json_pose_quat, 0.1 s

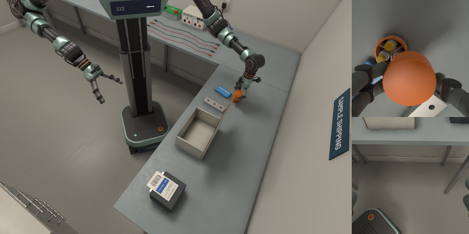R 328 -200 191, 53 53 -67, 71 -71 0, 126, tips 0 -75 146, 12 74 147, -12 74 147. L 452 513 90, 1 1 -100, 95 -32 0, 51, tips 0 34 145, 12 -34 146, -12 -34 146. Base. Camera 1029 -156 882, -53 25 -81, 33 94 7
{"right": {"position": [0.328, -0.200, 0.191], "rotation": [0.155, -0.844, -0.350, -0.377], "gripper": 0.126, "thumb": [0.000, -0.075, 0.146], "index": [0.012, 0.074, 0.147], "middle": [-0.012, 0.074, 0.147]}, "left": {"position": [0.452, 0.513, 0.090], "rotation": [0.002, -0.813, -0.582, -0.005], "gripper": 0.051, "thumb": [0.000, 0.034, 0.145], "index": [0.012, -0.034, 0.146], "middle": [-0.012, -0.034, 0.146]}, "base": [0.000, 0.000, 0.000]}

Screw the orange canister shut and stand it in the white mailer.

{"right": {"position": [0.328, -0.200, 0.190], "rotation": [0.155, -0.844, -0.350, -0.376]}, "left": {"position": [0.428, 0.511, 0.090], "rotation": [0.001, -0.754, -0.657, 0.000], "gripper": 0.036, "thumb": [0.000, 0.003, 0.134], "index": [0.012, -0.008, 0.139], "middle": [-0.012, -0.009, 0.140]}}
